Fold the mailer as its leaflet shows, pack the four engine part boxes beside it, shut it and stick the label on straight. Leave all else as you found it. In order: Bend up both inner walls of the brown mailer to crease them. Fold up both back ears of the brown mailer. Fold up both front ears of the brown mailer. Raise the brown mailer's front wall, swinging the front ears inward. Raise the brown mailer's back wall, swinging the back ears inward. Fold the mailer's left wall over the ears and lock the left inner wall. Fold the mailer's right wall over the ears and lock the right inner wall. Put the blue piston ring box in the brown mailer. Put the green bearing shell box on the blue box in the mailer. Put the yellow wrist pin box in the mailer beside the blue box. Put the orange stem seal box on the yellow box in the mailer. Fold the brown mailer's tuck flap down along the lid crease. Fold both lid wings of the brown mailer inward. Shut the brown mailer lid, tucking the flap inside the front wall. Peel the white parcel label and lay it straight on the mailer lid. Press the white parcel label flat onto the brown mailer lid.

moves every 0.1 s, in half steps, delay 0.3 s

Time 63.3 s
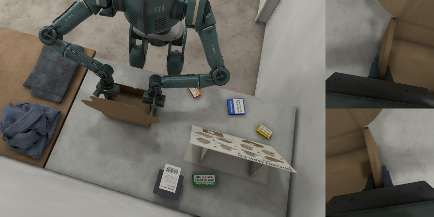C571 R427785353491592462403501525020e369715410 L488784338491592461403501524011e567733366

R498424506511500499500e495454496 L501426506512500497500
R498424506512500497500e496460499 L502424504514500498500
R501428506512500497500e501466496 L502430504512500497500
R502456504510500497500e500476497 L502458504510500497500
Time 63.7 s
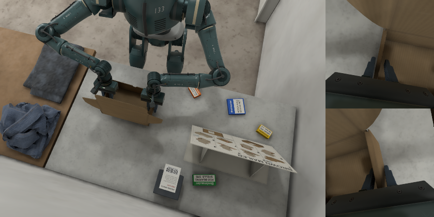C571 R427773354492594467403501526026e368709410 L487773338491594467403500525026e566729364

R502486501
R500500500 L500500500
hold
R500504500497500500500
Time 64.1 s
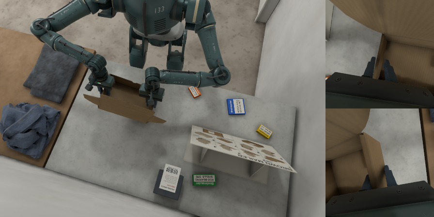C571 R427759355494597475403500525027e368702409 L487759340493597475403499525026e564722360

R500522500494500501500
R500544500490500500500
R500560500489500501500
R500566500488500503500
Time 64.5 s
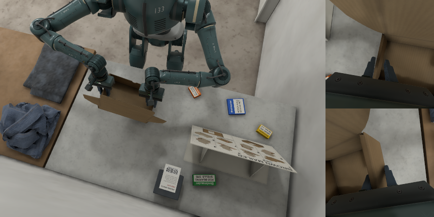C571 R427759355493597475403500525027e368702409 L487759340493597475403499525026e564722360

R501564498486498502500
R501560498489498501500
R500548500490500503500
R502536501493500502500
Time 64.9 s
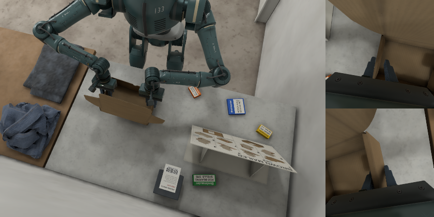C571 R427771355492594468403500526026e368708410 L487759340493597475403499525026e564722360

R502520501
hold
hold
R497500500500500500490
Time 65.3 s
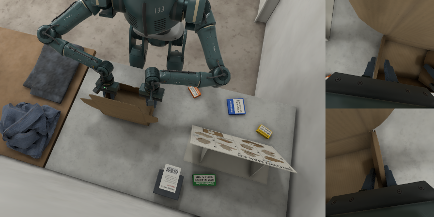C571 R428781355490592461403500525026e368714411 L487759340493597475403499525026e564722360

R497500500500500500490
R498500499500500500490
R500500497500500500492
R501500498500500500493
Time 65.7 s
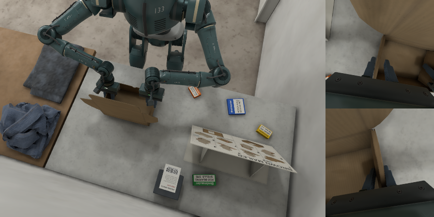C571 R427782355491591461403501525020e368715411 L487759340493597475403499525026e564722360

R500500500500500500495
hold
R497500500
R494500501
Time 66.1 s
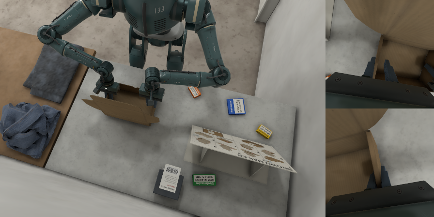C571 R427782355491591461403501525009e368715411 L487759340493597475403499525026e564722360

R493500502e495490504
hold
R497500500
R500500500
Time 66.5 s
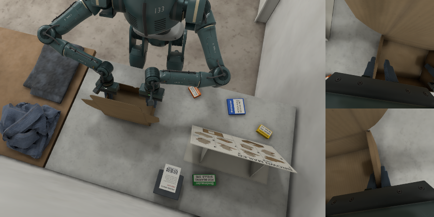C571 R427782355490591461403501525008e368715411 L487759340493597475403499525026e564722360

hold
hold
hold
R500508500500500500506
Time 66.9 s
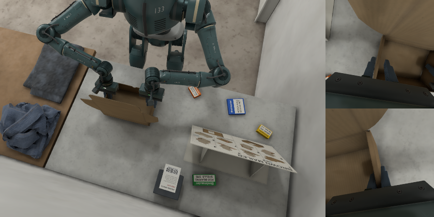C571 R426782355490591461403501525008e368713412 L487759340493597475403499525026e564722360

R500520500500502500500
R500544497
R498568493
R498566496503500500506
hold
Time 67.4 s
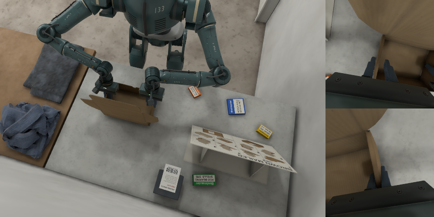C571 R426782355490591460403501525009e368714412 L487759340493597475403499525026e564722360

R496554495
R498504496500500500500
hold
hold
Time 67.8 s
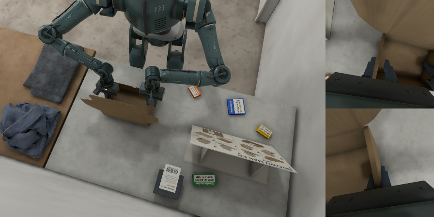C571 R426785355490592461403500525010e369715411 L487759340493597475403499526026e564722360

hold
hold
R500498500499500502519
R500490500496502502500 L500502500
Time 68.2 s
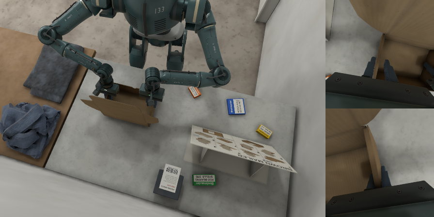C571 R426785354491592462403501525009e368715411 L487759340493597475403499525026e564722360

R500490500495502504500
hold
hold
hold
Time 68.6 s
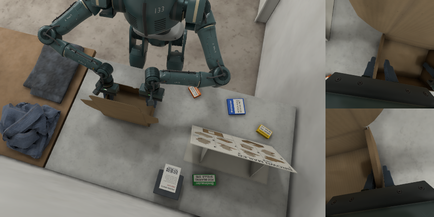C571 R426784355490592461403500526023e368715411 L487759340493597475403499525026e564722360

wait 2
R500462503507500498500 L462482524499524502540
R501424506514500495540e491454498 L425462545495550504540
R496406515519504492540 L410452555494560505540
R489406527520512490540 L410454555494560505540
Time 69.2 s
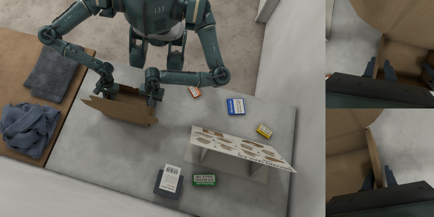C571 R426784355489591460403500526028e369715411 L487759340493597475403499525026e564722360

R476418547518522486536 L410456555495558506540
R463434565516532482500 L417460552496554505540
R456446577514540478500 L449474534498534503540
R452452582514544478500 L483490512499512502535
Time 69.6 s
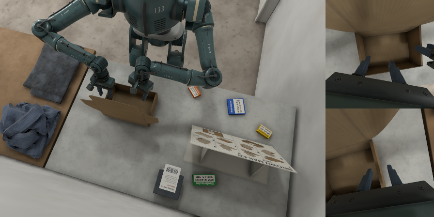C571 R425765358493596472405501530047e366705412 L469750350480595477421499562057e552719357

R451454583514544478500
R451456583514544478500
R451456583513544480500
R452454582515544481500
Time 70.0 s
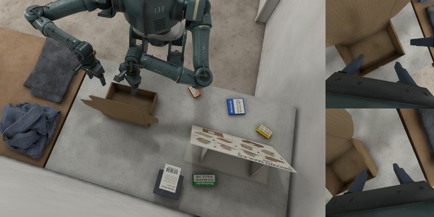C571 R416752374502599484417511555074e357701429 L458744358473594481440499580093e543716356

R452454582516544479500
R452454582514544478500
R451454581514544478500
R451454581514544478500e529508610
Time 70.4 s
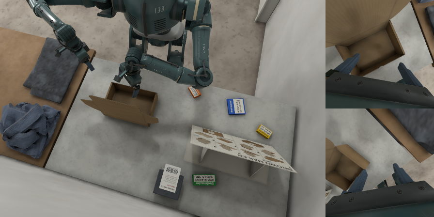C571 R406742392513599491441515580074e353698455 L458744358473594481440499580110e543716356

R452454579516544479500e536516601
R453454580515544481500e540518589
R452454579515544481500e543510581
R451454581514544478500e549492581
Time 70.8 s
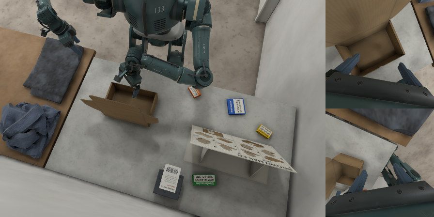C571 R396732409527596494473514595074e358698481 L458744358473594481440499580110e543716356

R452452579514544478500e556466578 Le500504500
R457456573515540481500e557448567
R473472545510526487500e538460539
hold
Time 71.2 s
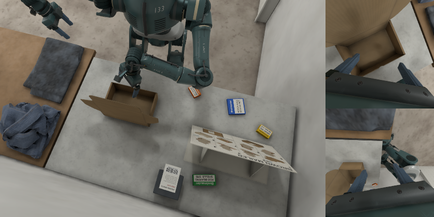C571 R386721426540591492506506600074e368700500 L458744358473594481440499580110e543716356

R497500500 L498502499
hold
hold
hold
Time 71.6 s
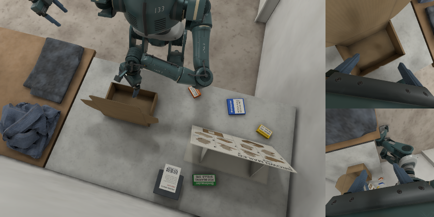C571 R380715437547587489526498597074e376693509 L458744358473594481440499580110e543717356

B500501503
B500504511
B500508524
B501512538
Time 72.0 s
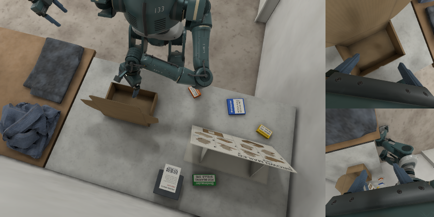C571 R380715437547588490526498597074e376693509 L458744358473594481440499580110e543717356

B501515549
B501518558
B500521566
B500523572
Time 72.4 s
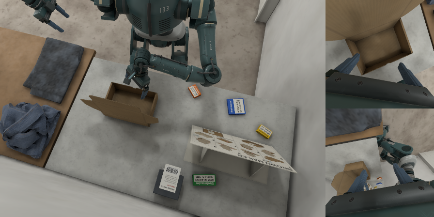C571 R386715426548588494517498598074e375693500 L470744354475594479433499575110e553717359

B501524575
B501524575
B501523573
B500522570
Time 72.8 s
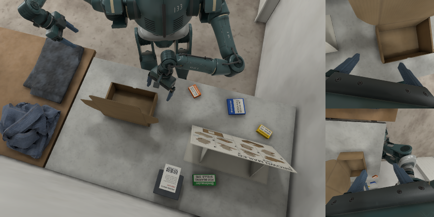C571 R403715404548588504497498600074e377693476 L500744351479594474420499560110e579717371

B500520564
B500517555
B501514545
B501511534
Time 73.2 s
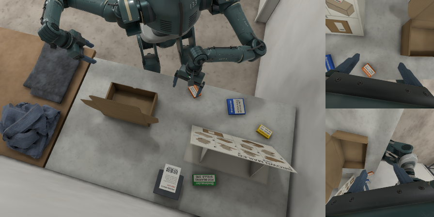C571 R426715385546588514475497597074e386692448 L533744354485594470409498541110e605717391

B501507521
B500503509
B502501508
B506503518
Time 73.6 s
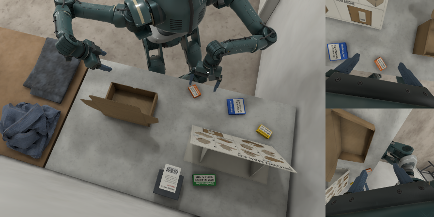C571 R441715376544588520463497593074e394692432 L551744359489594469404498529110e620717407

B512506532
B516510545
B519512555
B522514563
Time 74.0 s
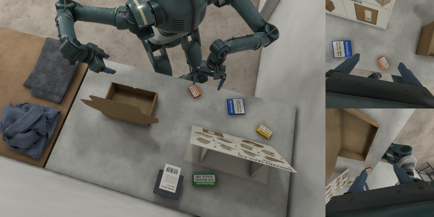C571 R446715372543588522459498591074e397693427 L556744359491594468403499525110e623717411

B524515570
B525516574
B525516575
B525516573
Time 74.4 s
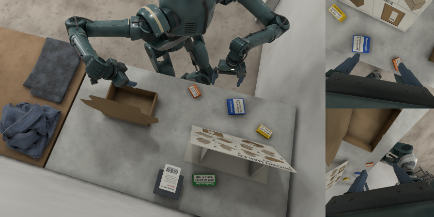C571 R471715355539588529444498583074e411693403 L582744362496594467400499507110e637717423

B523515570
R500500500 B521513563
B518511554
B515509544
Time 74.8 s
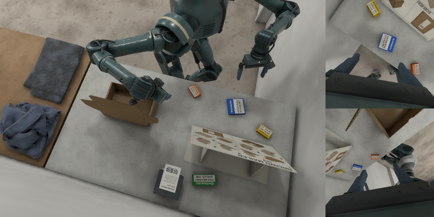C571 R506715341531588537427498568074e437693374 L613744372504594467401499485110e652717444

B511507533
B507504519
hold
hold
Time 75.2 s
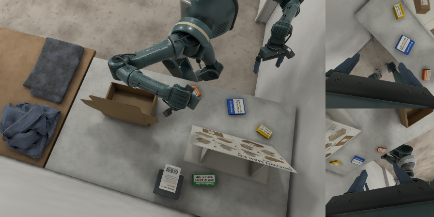C571 R532715335525588541417497556074e460692356 L632744383509594468405498470110e661717462

hold
hold
hold
hold
